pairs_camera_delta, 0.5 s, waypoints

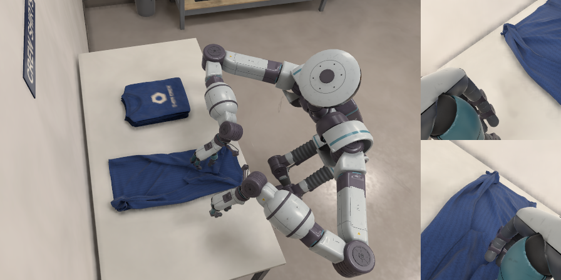R -27 122 1672, -6 57 82, -97 16 -18, 33, tips 21 33 153, 30 84 155, 6 87 154. L 53 303 1479, 1 56 83, 96 -23 15, 12, tips 21 -42 153, 30 -74 154, 6 -74 154. Base. Camera 1509, 6 -57 -82

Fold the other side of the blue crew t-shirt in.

R: position x=-10 y=-55 z=+12 rotation rx=+1.0 ry=+2.4 rz=-1.6 grip=-1 thumb thumb_x=+0 thumb_y=+0 thumb_z=+0 index index_x=+0 index_y=-1 index_z=+0 middle middle_x=-1 middle_y=-1 middle_z=+0 | L: position x=+0 y=+0 z=+0 grip=+1 thumb thumb_x=+0 thumb_y=+0 thumb_z=+0 index index_x=+0 index_y=+0 index_z=+0 middle middle_x=+0 middle_y=-1 middle_z=+1 | base forward=+0 left=+0 turn_left=+0.0
